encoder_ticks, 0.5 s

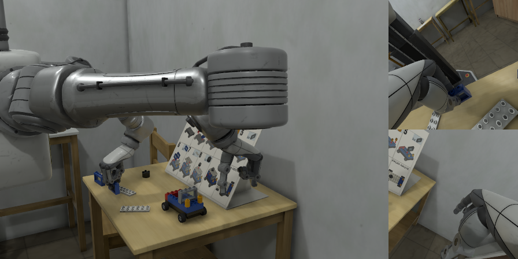R joints 66 85 -69 127 -125 62 -101, 521 -286 196, 2 9 -100, 99 -14 0, 56, tips 11 2 134, 16 100 136, 7 47 80, -11 43 71. L joints 71 58 -92 122 111 -76 -107, 399 215 52, 0 0 -100, 100 4 0, 0, tips 17 -42 133, 18 -54 135, 7 -48 74, -11 -44 66. Torso joints 711. Base. Camera -83 -928 566, 57 78 -25, 81 -59 0
2795,3019,1261,3499,628,2758,896,56,11,2,134,16,100,136,7,47,80,-11,43,71,2861,2703,1000,3439,3308,1180,830,0,17,-42,133,18,-54,135,7,-48,74,-11,-44,66,711,0,0,2048

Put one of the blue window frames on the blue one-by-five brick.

2796,3020,1261,3499,628,2758,897,55,11,2,134,16,100,136,7,47,80,-11,44,71,2938,2531,1065,3259,3420,1106,836,0,22,-81,111,27,-15,108,7,-48,68,-11,-45,61,711,0,0,2048
